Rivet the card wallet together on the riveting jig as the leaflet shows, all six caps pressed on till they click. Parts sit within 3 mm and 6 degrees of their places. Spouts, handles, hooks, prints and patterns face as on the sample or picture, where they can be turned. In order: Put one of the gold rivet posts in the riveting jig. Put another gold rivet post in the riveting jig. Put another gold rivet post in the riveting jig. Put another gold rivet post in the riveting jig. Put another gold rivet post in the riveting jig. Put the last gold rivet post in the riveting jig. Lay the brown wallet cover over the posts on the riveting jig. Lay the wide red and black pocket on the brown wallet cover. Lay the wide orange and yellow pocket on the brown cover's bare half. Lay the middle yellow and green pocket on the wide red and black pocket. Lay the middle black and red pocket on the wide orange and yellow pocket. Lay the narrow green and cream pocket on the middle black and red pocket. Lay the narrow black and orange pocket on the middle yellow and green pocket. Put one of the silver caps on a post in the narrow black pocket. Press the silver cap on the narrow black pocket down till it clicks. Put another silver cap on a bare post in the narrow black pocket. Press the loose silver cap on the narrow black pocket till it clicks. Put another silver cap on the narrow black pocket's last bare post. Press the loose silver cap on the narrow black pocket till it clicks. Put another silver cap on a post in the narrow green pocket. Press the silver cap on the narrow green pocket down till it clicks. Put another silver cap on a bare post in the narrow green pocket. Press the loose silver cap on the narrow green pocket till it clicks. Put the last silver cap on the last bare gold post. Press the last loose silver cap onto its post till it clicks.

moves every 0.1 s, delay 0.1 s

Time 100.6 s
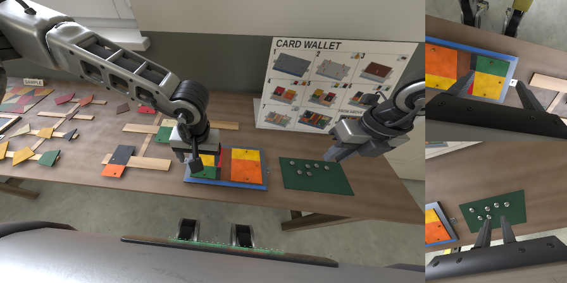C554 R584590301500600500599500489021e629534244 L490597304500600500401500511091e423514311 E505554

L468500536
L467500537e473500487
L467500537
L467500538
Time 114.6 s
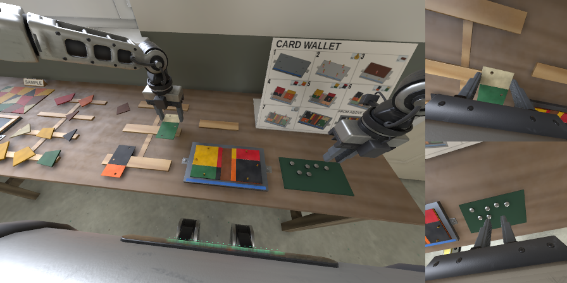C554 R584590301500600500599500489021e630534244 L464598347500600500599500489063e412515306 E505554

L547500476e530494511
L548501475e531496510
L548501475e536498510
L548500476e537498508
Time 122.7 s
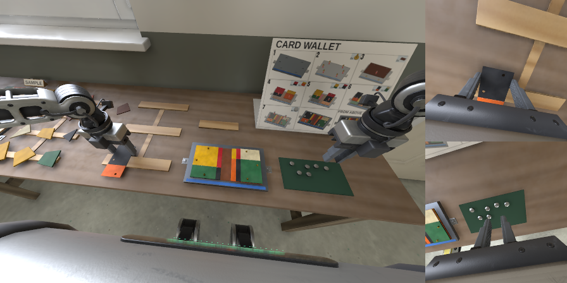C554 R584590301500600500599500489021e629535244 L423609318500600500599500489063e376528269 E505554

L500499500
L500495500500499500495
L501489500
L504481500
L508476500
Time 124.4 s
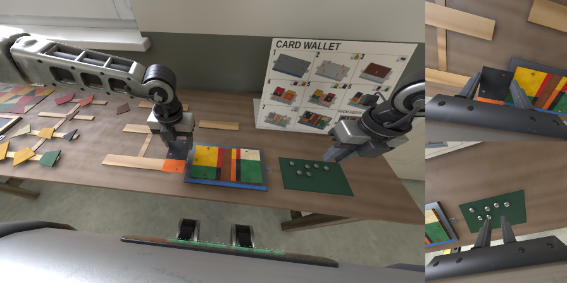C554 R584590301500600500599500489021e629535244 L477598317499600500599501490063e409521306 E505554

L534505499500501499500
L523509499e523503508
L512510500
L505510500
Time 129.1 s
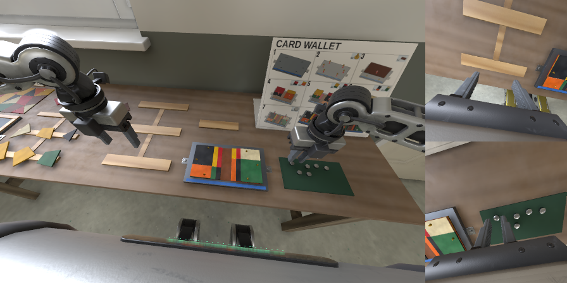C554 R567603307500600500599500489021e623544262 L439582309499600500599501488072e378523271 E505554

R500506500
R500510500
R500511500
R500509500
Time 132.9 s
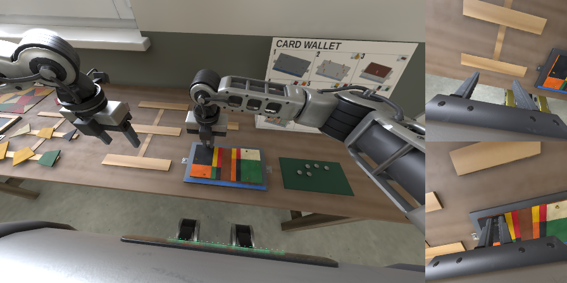C554 R497602321500600500599500489013e567550302 L439582309499600500599501488072e378523272 E505554

hold
R500502500
R500504500
R500505500
R500504500
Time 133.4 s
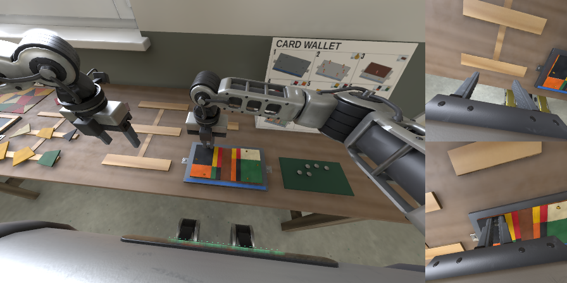C554 R497603321500600500599500489013e567551302 L439582309499600500599501488072e378523272 E505554

hold
hold
hold
R500501500500500500510
R500501500500500500508
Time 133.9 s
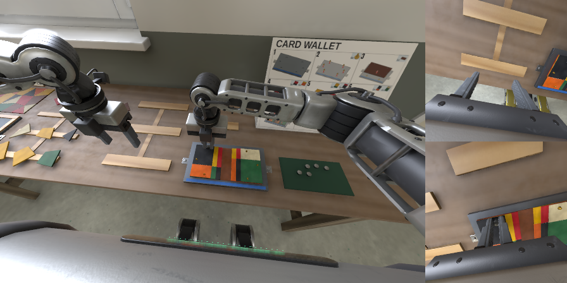C554 R497604321500600500599500489013e567551302 L439582309499600500599501488072e378523272 E505554

hold
hold
R500498500
R500496500
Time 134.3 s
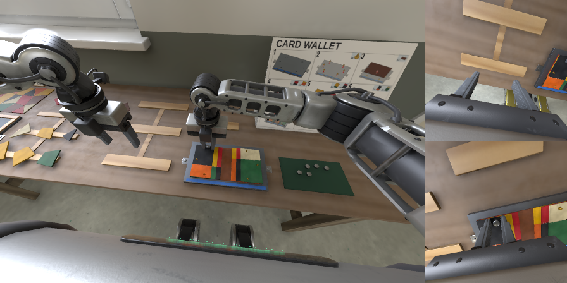C554 R497604321500600500599500489021e567551302 L439582309499600500599501488072e378523272 E505554

R500494501
R500493500
R500495500
hold
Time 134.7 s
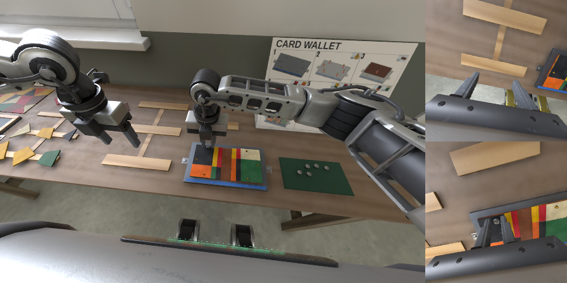C554 R497602321500600500599500489021e567550302 L439582309499600500599501488072e378523272 E505554

hold
R500500500500500500479
hold
hold
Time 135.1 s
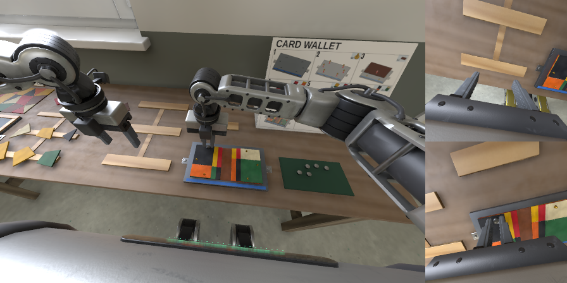C554 R497601321500600500599500489000e567550302 L439582309499600500599501488072e378523272 E505554

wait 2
R500502498
R500504497
R500507498
R500509500
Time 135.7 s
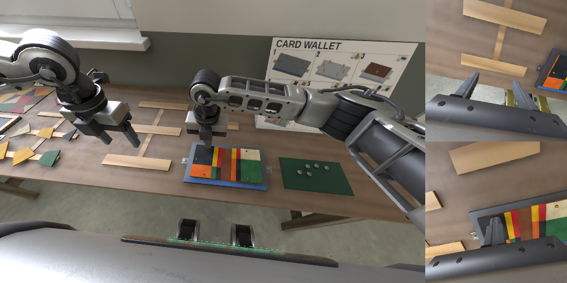C554 R497602320500600500599500489000e567550302 L439582309499600500599501488072e378523272 E505554

R500512500
R500516500
R500519500
R501521500
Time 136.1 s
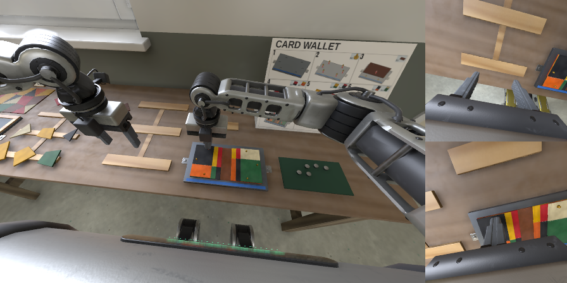C554 R497603320500600501599501489000e567551302 L439582309499600500599501488072e378523272 E505554

R501522500
hold
hold
R501517500
R501511500
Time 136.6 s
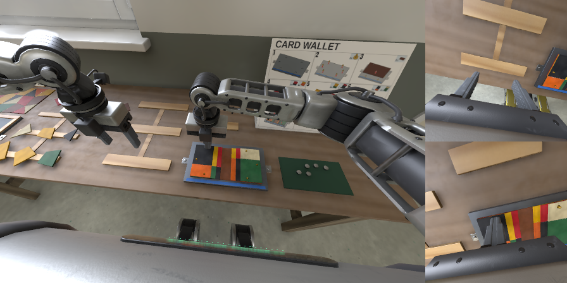C553 R497603321499600501599501489000e567551302 L439582309499600500599501488072e378523272 E505554

R501499500
R502488499
R507482499
R514485497500501500521
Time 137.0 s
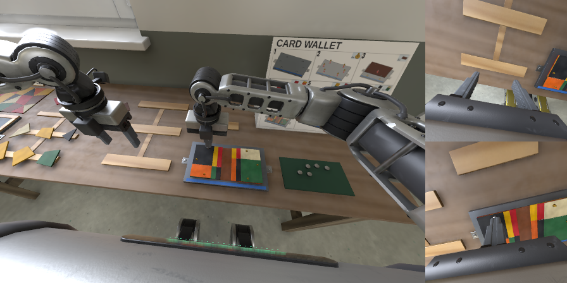C554 R498599320500600500599500489000e567549302 L439582309499600500599501488072e378523271 E505554

R525493495500504500500
R535498494500507500500
R543500492500511500500e541505485
R548500490500514500500
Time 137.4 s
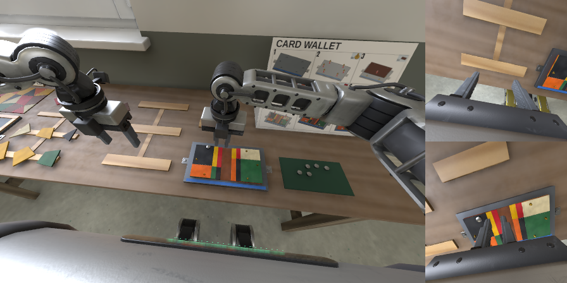C554 R510597318500600500598500481021e578548300 L439582309499600500599501488072e378523271 E505554

R550500490500516500500
R551501490499516500500
R551501490499516500500
R551500490500516499500
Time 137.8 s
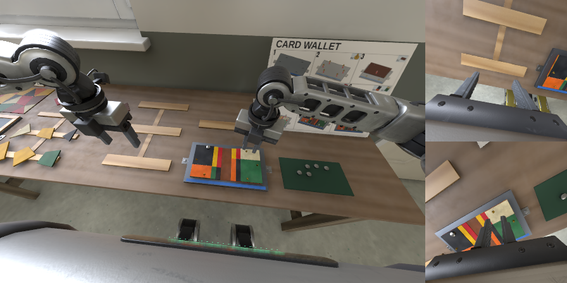C554 R533597313499600500591501458021e598549290 L439583309499600500599501488072e378523271 E505554

R551500490500517499500
R550500490500517500500
R550501490499516500500
R550500491499514500500
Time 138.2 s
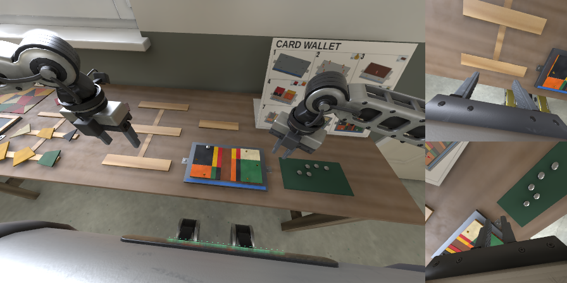C554 R555597309499600500577501436021e615546273 L439583309499600500599501488072e378523271 E505554

R547500491500510499500
R541502492500507499500
R530507494
R520512496500501500500
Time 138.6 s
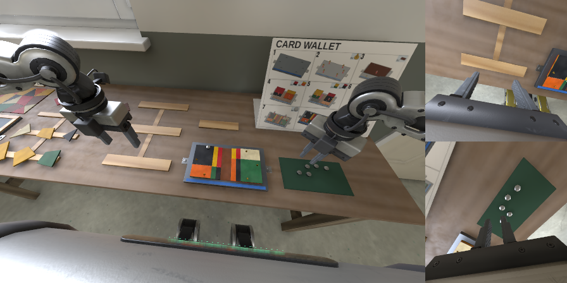C554 R575598305500600500567500426021e626541256 L439583309499600500599501488072e378523272 E505554

R511513498
R504511500
R501507500
hold
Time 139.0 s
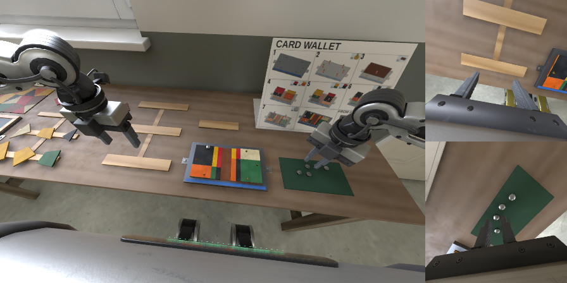C554 R579603304500600500567500426021e627541251 L439583309499600500599501488072e378523272 E505554

hold
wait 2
R500502501
R500506501
R500510500
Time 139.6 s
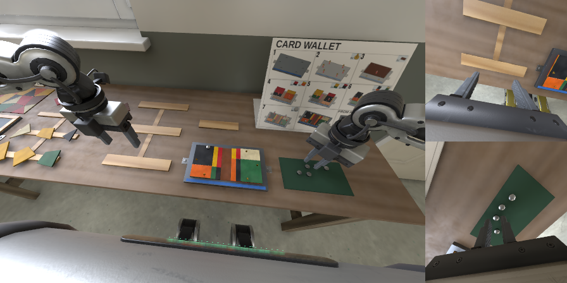C554 R579603304500600500567500426021e627541251 L439583309499600500599501488072e378523272 E505554

R499511499
R499509500
R500507500
hold
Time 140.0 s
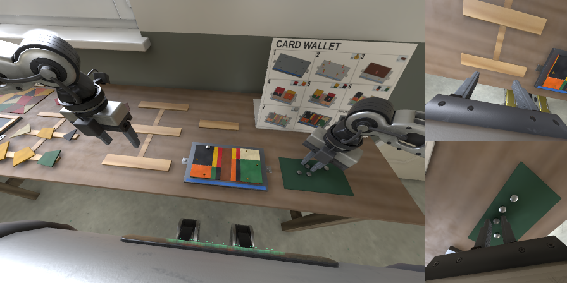C554 R579607304500600500567500426021e627543251 L439583309499600500599501488072e378523272 E505554

hold
R500500501500500500479
hold
R500500500
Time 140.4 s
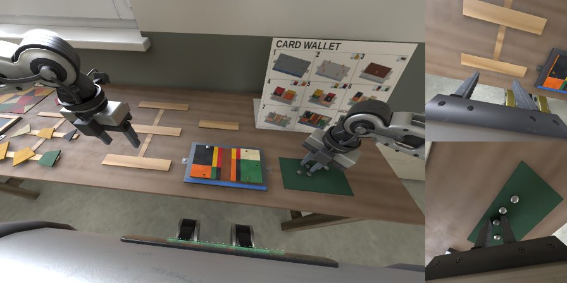C554 R579608304500600500567500426013e627543251 L439583309499600500599501488072e378523272 E505554

hold
R500499500
R500495500
R499489500
R497481500
